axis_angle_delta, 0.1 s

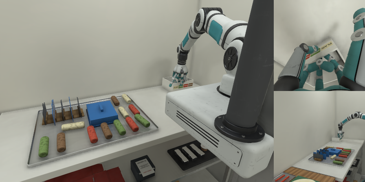R 705 -288 941, 1 0 -100, 100 2 1, 23, tips 0 -18 147, 111 -36 130, 10 17 147, -12 16 148, 20 6 93. Base. Camera -229 492 1375, 84 -38 -39, -42 -91 0

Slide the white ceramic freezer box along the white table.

position: -1.3 0.0 0.0; rotation: 0.02 0.19 0.98 2.8; gripper: 1.1; thumb: 0.0 0.0 0.0; index: 0.0 0.0 0.0; middle: 0.1 -1.3 -0.5; ring: 0.3 -1.1 -0.5; little: 0.0 0.0 0.0
base: 0.0 0.0 0.0
